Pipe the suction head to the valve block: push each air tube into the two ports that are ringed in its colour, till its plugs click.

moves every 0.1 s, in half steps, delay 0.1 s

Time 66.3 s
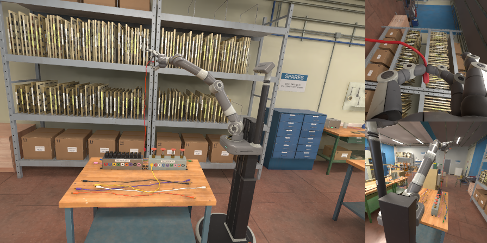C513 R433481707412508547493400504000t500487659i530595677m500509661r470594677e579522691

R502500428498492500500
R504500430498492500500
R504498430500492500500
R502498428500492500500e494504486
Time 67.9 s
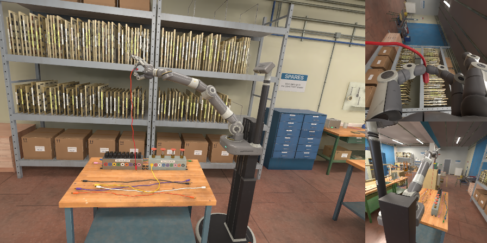C513 R407502662405493532506400498000t500487659i530595677m500509661r470594677e560536676

R458574495502500506500
R484572500
R502572502500500498500
R516572504498500494500e515480530
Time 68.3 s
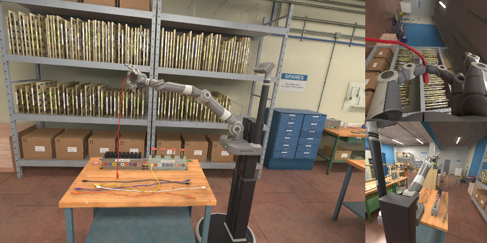C513 R397518660406488532512401496000t500487659i530595677m500509661r470594677e553544674

R528576505496500490500e523474533
R542580507494500486500e535464531
R554584505494500484500
R558588501494500482500
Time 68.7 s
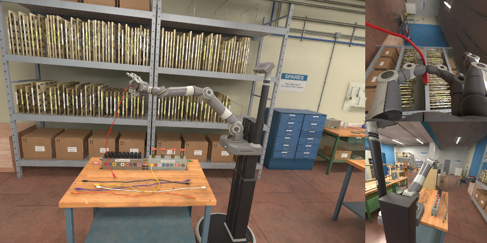C513 R403535661405495531505400499000t500487659i530595677m500509661r470594677e558538680

R556592495494500480500
R550592483494498478500
R547592473492496478500e520484506
R545590461492496478500e512490504
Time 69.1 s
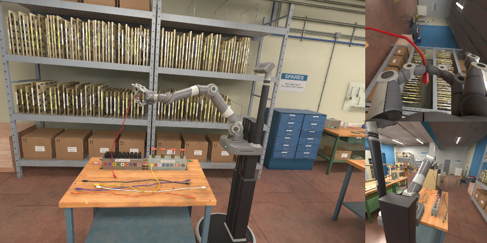C513 R415555660405508530492400502000t500487659i530595677m500509661r470594677e567530684

R541588457494494478500e506494500
R539588453494492480500
R539588453494492480500
R539586453494492478500
